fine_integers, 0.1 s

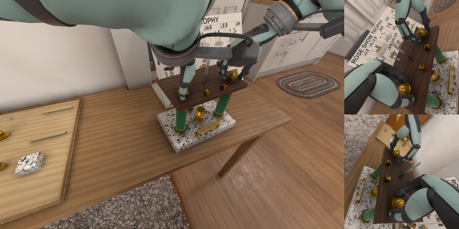R 622 -162 192, 1 -1 -100, 12 99 0, 25, tips 13 20 105, 20 58 105, 6 58 105. L 555 -28 191, 0 0 -100, -98 18 0, 24, tips 13 -20 105, 20 -56 105, 5 -57 105. Base. Head 0 21. Camera 319 -1 369, 67 0 -74, 0 -100 0
62150,-16160,19165,1901,31302,-81,2493,1278,2034,10460,1994,5787,10510,560,5787,10492,55506,-2796,19096,20110,-24085,4,2385,1327,-2023,10456,2045,-5597,10490,526,-5738,10504,0,0,0,-12,3740

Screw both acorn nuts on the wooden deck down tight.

62071,-16160,19088,3809,31143,-73,1398,1378,3134,10260,1894,5387,10410,560,5387,10392,55420,-2795,19136,18711,-25185,-22,1332,1327,-3123,10156,1945,-5197,10390,526,-5238,10304,3,-13,-2,-5,3746
